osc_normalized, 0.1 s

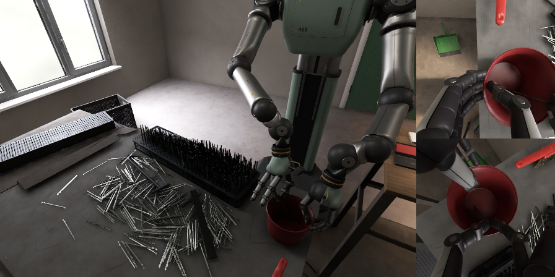R 641 73 129, 33 24 -91, 84 -52 17, 0, tips 0 -2 141, 23 103 128, 0 15 148, -23 103 128. L 677 184 107, 33 -9 -94, -10 -99 6, 1, tips 0 10 144, 23 -7 146, 0 -8 147, -23 -5 145. Camera 1193 160 740, -68 -46 -57, -53 84 -5

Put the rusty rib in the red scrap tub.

[0.000, 0.000, 0.000, 0.000, 0.000, 0.000, 1.00, 0.000, 0.000, 0.000, 0.000, 0.000, 0.000, 0.000, 0.000, 0.000, 0.000, 0.000, 0.000, 0.000, 0.000, 0.000, 0.000, 0.000, 0.000, 1.00, 0.000, 0.000, 0.000, 0.000, 0.000, 0.000, 0.000, 0.000, 0.000, 0.000, 0.000, 0.000]
